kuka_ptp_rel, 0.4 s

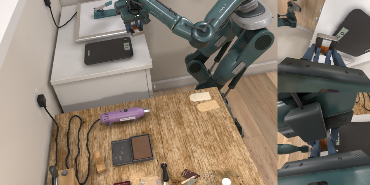R joints 81 -2 -74 54 -76 71 -52, 516 168 956, -14 64 -75, 97 22 1, 21. L joints 60 36 -40 94 78 -100 -33, 516 168 948, 9 -38 -92, 97 22 1, 54. Torso joints 342. Camera 558 1373 1628, -1 -75 -66, -98 12 -12

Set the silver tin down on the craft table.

R: PTP_REL {A1 -0.81, A2 -0.01, A3 -0.32, A4 -0.21, A5 -0.27, A6 -0.56, A7 -0.62}
R: GRIP(0.0)
L: PTP_REL {A1 0.62, A2 -0.04, A3 0.19, A4 -0.04, A5 0.37, A6 -0.60, A7 0.25}
L: GRIP(44.1)
